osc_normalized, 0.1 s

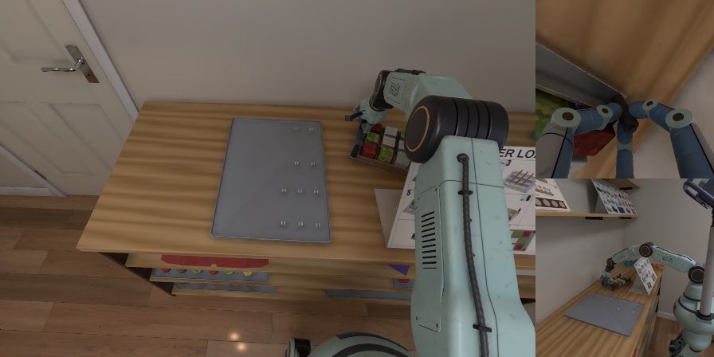R 774 -12 45, 43 -1 -91, 91 0 43, 11, tips 0 -13 144, 12 7 145, -13 7 145. Base. Camera 38 221 698, 55 9 -83, 16 -99 0

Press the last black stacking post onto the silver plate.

[0.001, 0.000, -0.014, 0.000, -0.005, 0.000, 0.64, 0.000, 0.000, 0.000, 0.006, 0.008, 0.000, 0.000, 0.000, 0.000, 0.000, 0.000, 0.000]
